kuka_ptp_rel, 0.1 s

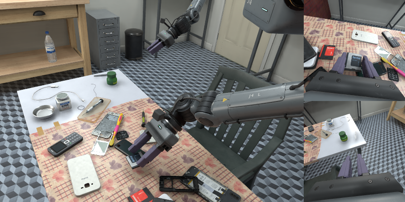R joints 56 78 -106 126 16 -31 -111, 454 -265 120, 77 29 -57, 35 -94 0, 20. L joints 43 66 -88 108 9 -61 -80, 515 402 56, 71 35 -62, 44 -90 0, 48. Torso joints 409. Base. Camera 519 882 579, -6 -83 -56, -100 4 5

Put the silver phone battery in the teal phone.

R: PTP_REL {A1 -0.03, A2 -0.01, A3 -0.02, A4 0.01, A5 0.05, A6 -0.01, A7 -0.03}
L: PTP_REL {A1 0.51, A2 -0.72, A3 -3.66, A4 2.18, A5 6.77, A6 -1.02, A7 -5.25}
L: GRIP(39.7)
